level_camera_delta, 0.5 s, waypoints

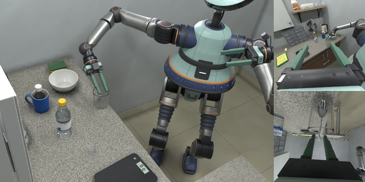R -62 1023 1147, 44 53 -72, 85 0 52, 28. L 450 726 1075, -98 22 -4, -2 7 100, 80. Camera 1135, 7 66 75, 99 -10 0

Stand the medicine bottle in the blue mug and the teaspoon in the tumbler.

R478445537 L500500500
